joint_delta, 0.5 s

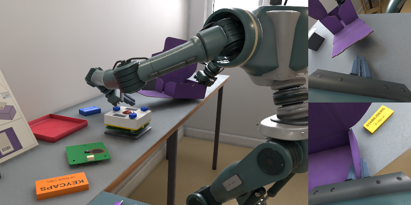R joints 80 45 -104 120 -142 64 -85, 471 -129 31, 55 14 -82, -2 -98 -18, 9. L joints 51 53 -58 71 -56 79 -138, 491 256 37, -6 -80 -59, -66 48 -58, 5. Torso joints 315. Base. Camera -477 963 372, 73 -63 -27, -65 -76 2

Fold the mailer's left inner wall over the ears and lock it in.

R514431480476509599490491 L500513509647452394419506 B500500500
